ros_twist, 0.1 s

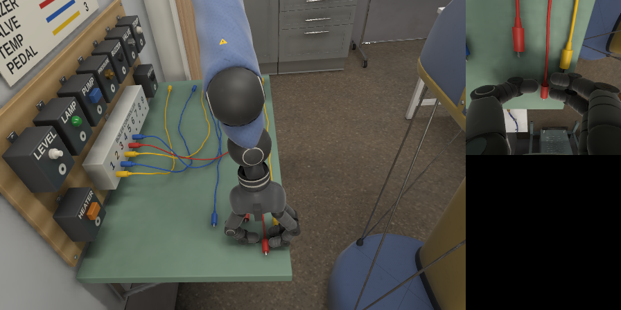R 537 154 805, -7 11 -99, -100 -3 6, 19, tips 0 -20 156, 15 21 158, -15 21 159. Base. Camera 534 523 1410, 10 -73 -67, -99 -4 -9

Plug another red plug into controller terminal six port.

twist: {linear: {x: -0.001, y: -0.003, z: -0.005}, angular: {x: 0.00, y: 0.03, z: 0.00}}
gripper: {position: 0.016}
thumb: {thumb_x: 0.000, thumb_y: 0.000, thumb_z: 0.000}
index: {index_x: 0.000, index_y: -0.013, index_z: 0.005}
middle: {middle_x: 0.000, middle_y: -0.013, middle_z: 0.005}
cmd_vel: {linear: {x: 0.000, y: 0.000}, angular: {z: 0.00}}
